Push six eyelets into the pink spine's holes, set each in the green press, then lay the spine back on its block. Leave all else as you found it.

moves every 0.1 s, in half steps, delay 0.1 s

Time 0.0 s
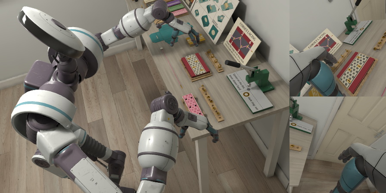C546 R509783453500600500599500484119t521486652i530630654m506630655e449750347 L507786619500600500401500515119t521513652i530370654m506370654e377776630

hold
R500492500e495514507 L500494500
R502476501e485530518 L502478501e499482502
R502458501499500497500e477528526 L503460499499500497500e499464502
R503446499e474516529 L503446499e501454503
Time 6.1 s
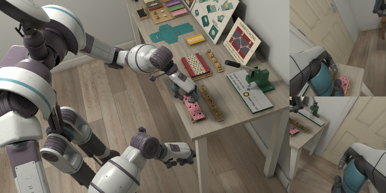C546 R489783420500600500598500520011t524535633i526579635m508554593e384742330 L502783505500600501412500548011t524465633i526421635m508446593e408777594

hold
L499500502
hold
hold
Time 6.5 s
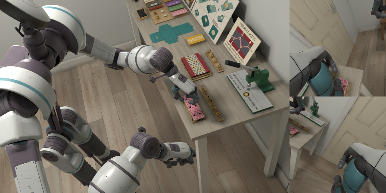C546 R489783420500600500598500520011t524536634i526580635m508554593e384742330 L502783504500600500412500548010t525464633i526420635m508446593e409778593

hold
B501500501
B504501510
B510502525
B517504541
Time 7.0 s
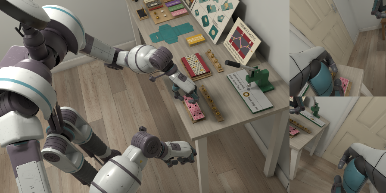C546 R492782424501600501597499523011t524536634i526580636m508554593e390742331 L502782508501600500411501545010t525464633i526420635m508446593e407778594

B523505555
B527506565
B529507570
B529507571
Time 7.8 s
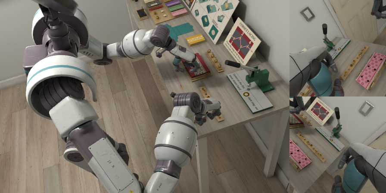C546 R525783476500600500584500554011t524536634i526580636m508554593e457742352 L506783559500600500401500512011t525464633i526420635m508446593e388778607

B507501518
hold
hold
hold
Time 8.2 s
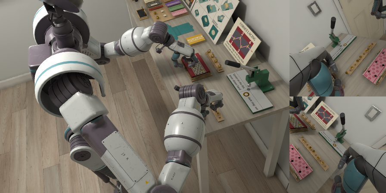C546 R528783484500600500581500558011t524536634i526580636m508554593e469742359 L505783566500600500400500507011t525464633i526420635m508446593e383778608

hold
hold
R510520519500502500500
R518540537500504500500
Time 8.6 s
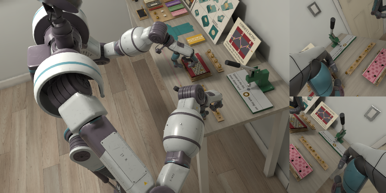C546 R529784485500600501582499558011t524536634i526580636m508554593e469743360 L505783566500600500400500507011t525464633i526420635m508446593e384778608

R524556554500506500500
R532562561498508499500
R535570567498508499500
R535572567501508498500
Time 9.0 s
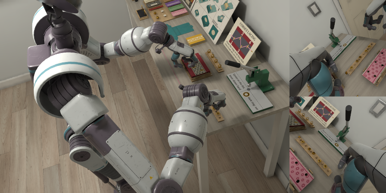C546 R535797497499600500584501554011t524536634i526580636m508554593e473755375 L505783566500600500400500507011t525464633i526420635m508446593e384778608

R527568559501506498500
R521564546501506498500e503534553
R513552527
R505540510
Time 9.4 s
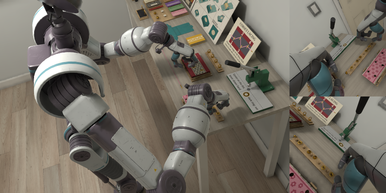C546 R540810507499600500586501550011t524536634i526580636m508554593e474763386 L505783566500600500400500507011t525464633i526420635m508446593e384778608

R500522500
hold
hold
hold
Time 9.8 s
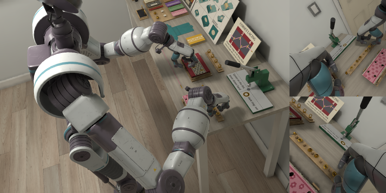C546 R540813507500600500586500550011t524536634i526580636m508554593e473764386 L505783566500600500400500507011t525464633i526420635m508446593e384778608

R501508503498500499500
R502516505
R502520507
R502518505
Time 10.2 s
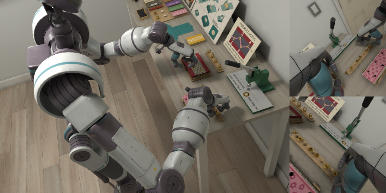C546 R540816508500600500586500550011t524536634i526580636m508554593e472765388 L505783566500600500400500507011t525464633i526420635m508446593e383778608

R501516503
R499512502
R499508502
hold
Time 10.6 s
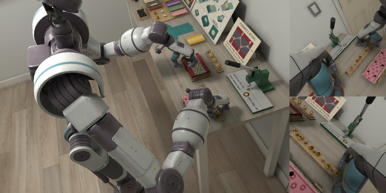C546 R540818509500600500586500550011t524536634i526580636m508554593e472765388 L505783566500600500400500507011t525464633i526420635m508446593e384778608

hold
Rt500502500i500498500
Rt500505500i500495500
Ri500495500
Ri501495500
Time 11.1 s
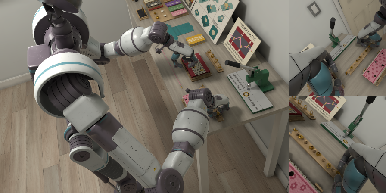C546 R540818509500600500587500550006t524539634i526577636m508554593e472766388 L505783566500600500400500507011t525464633i526420635m508446593e384778608

Rt500502500i501495500
Rt500502500i501495500
Rt500503500i500495500
Rt500500499i500499499
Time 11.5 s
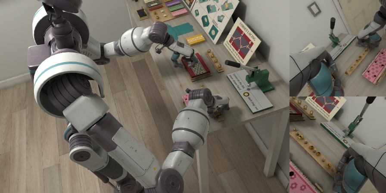C546 R540818509500600500587500550001t524542634i527572636m508554593e472766388 L505783566500600500400500507011t525464633i526420635m508446593e383778608

Rt500503498i500497498m500500498
Rm500499496
hold
Rm500500496
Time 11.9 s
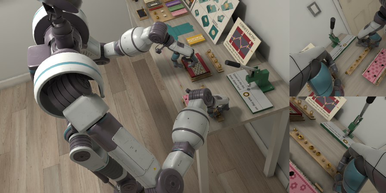C546 R540818509500600500587500550001t524541633i527572636m508554590e472766388 L505783566500600500400500507011t525464633i526420635m508446593e383778608

Rm500500496
hold
Rm500500497
R501496498
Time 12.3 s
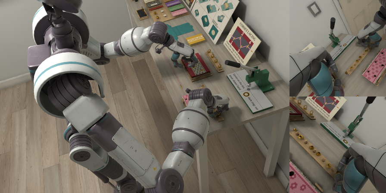C546 R540818509500600500587500550001t524541633i527572636m508554586e472766388 L505783566500600500400500507011t525464633i526420635m508446593e384778608

R500484500
R498468499
R485458501
R468458501
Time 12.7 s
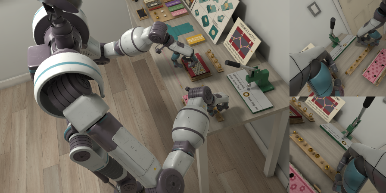C546 R540814509500600500586500550001t524542633i527571636m508554584e472765388 L505783566500600500400500507011t525464633i526420635m508446593e384778608

R440474501501498498500e487500482
R418490501i501496499m500501499e474506479
R416500500501500498500t501504498i501496498m500501498e468514482
R429502501e471514487
